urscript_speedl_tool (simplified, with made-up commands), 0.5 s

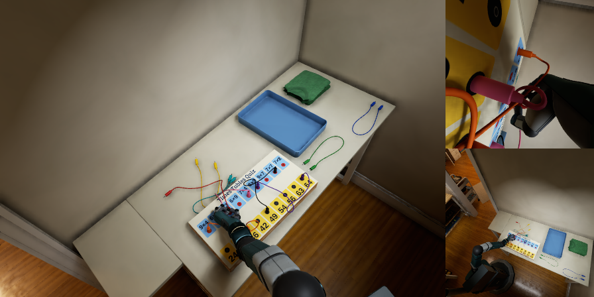R -54 1017 496, 23 50 84, -95 -7 30, 1, tips 17 35 106, 19 57 108, 7 45 63. Base. Camera 1098, -6 79 61, 100 8 0

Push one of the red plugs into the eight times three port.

speedl(in_tool([0.030, -0.004, 0.013, 0.00, 0.00, 0.00]), a=5)
rq_move(254)
set_thumb([0.000, 0.000, 0.000])
set_index([0.000, 0.000, 0.000])
set_middle([0.000, 0.000, 0.000])
set_base([0.000, 0.000, 0.000])
